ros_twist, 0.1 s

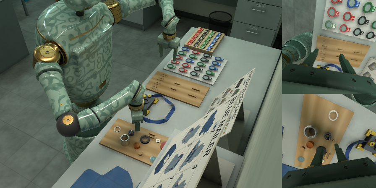R 452 -157 72, 0 1 -100, -58 81 0, 37. L 393 284 152, 0 0 -100, 100 -1 0, 68. Base. Camera 898 -881 1049, -37 63 -68, 87 49 -2

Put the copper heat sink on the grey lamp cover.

right_twist: {linear: {x: 0.107, y: -0.206, z: -0.037}, angular: {x: -0.02, y: -0.03, z: 0.55}}
right_gripper: {position: 0.037}
left_twist: {linear: {x: 0.000, y: 0.000, z: 0.000}, angular: {x: 0.00, y: 0.00, z: 0.00}}
left_gripper: {position: 0.068}
cmd_vel: {linear: {x: 0.000, y: 0.000}, angular: {z: 0.00}}
